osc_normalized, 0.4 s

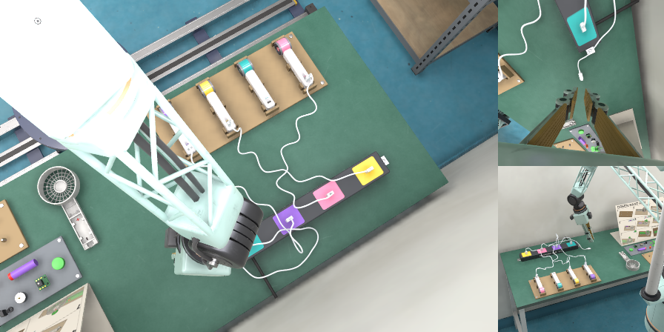R 793 131 98, -11 -31 -95, 84 -54 8, 19. Base. Camera 870 241 1024, -17 11 -98, 52 86 1

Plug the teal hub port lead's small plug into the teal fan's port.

[0.033, 0.019, -0.192, -0.269, 0.210, 0.298, 0.78, 0.000, 0.000, 0.000]
